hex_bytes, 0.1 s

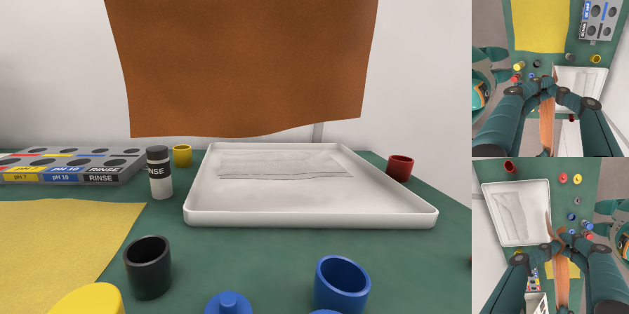R 95 -141 236, 0 100 0, -3 0 -100, 0, tips 0 7 140, 12 21 146, -12 20 146. L -103 -140 223, -1 100 0, 2 0 100, 0, tips 0 4 141, 12 -2 144, -12 -4 145. Base. Head 0 20. Camera 1002, 0 34 94, 100 0 0

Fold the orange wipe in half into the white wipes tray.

800800800800800800FFF800800800800800800800800800800800800800800800FFF8008008008008008008008008008007E4800800800
